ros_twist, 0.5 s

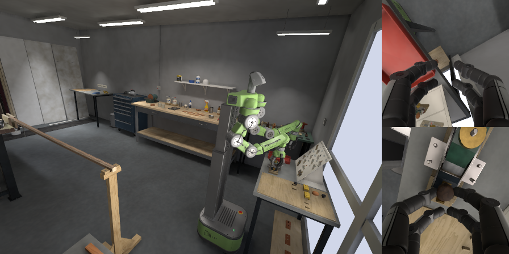R 342 43 59, 0 0 -100, 91 41 0, 23, tips 18 -19 147, 18 19 147, -18 10 143, -18 -9 144. L 441 476 97, 0 0 -100, 54 84 -1, 26, tips 18 21 146, 18 -21 147, -18 -21 147, -18 21 147. Base. Camera 278 -1433 766, -44 84 -32, 87 49 8

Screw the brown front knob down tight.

right_twist: {linear: {x: -0.012, y: -0.001, z: 0.000}, angular: {x: -0.01, y: 0.00, z: -0.68}}
right_gripper: {position: 0.008}
right_thumb: {thumb_x: 0.000, thumb_y: -0.007, thumb_z: 0.002}
right_index: {index_x: 0.000, index_y: 0.008, index_z: 0.003}
right_middle: {middle_x: 0.000, middle_y: 0.007, middle_z: 0.002}
right_ring: {ring_x: 0.000, ring_y: -0.011, ring_z: 0.002}
left_twist: {linear: {x: 0.000, y: 0.000, z: 0.000}, angular: {x: 0.00, y: 0.00, z: 0.00}}
left_gripper: {position: 0.026}
left_thumb: {thumb_x: 0.000, thumb_y: 0.000, thumb_z: 0.000}
left_index: {index_x: 0.000, index_y: 0.000, index_z: 0.000}
left_middle: {middle_x: 0.000, middle_y: 0.000, middle_z: 0.000}
left_ring: {ring_x: 0.000, ring_y: 0.000, ring_z: 0.000}
cmd_vel: {linear: {x: 0.000, y: 0.000}, angular: {z: 0.000}}
